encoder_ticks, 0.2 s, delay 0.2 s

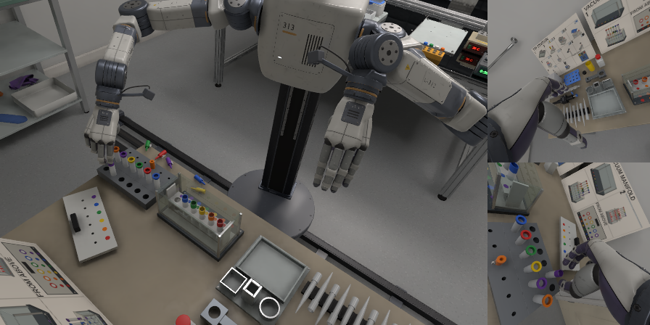R joints 51 72 -57 100 67 -51 3, 572 -396 907, 7 -16 -99, 91 41 0, 28, tips 15 25 124, 24 68 125, 6 68 125, -10 41 66, -21 39 60. L joints 87 43 -61 109 63 -98 57, 565 174 1130, 0 0 -100, -100 0 0, 96, tips 15 12 123, 21 -106 124, 4 -106 125, -13 -107 122, -28 -104 102. Torso joints 689. Camera 1085 157 1593, -68 -20 -71, -37 92 9
2631,2863,1395,3190,2806,1468,2078,28,15,25,124,24,68,125,6,68,125,-10,41,66,-21,39,60,3033,2541,1353,3291,2763,936,2693,96,15,12,123,21,-106,124,4,-106,125,-13,-107,122,-28,-104,102,689

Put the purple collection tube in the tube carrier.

2621,2859,1385,3183,2795,1488,2082,18,15,30,124,24,63,125,6,63,125,-10,41,66,-21,39,59,3033,2541,1353,3291,2763,936,2693,96,15,12,123,21,-106,124,4,-106,125,-13,-107,122,-28,-104,102,689
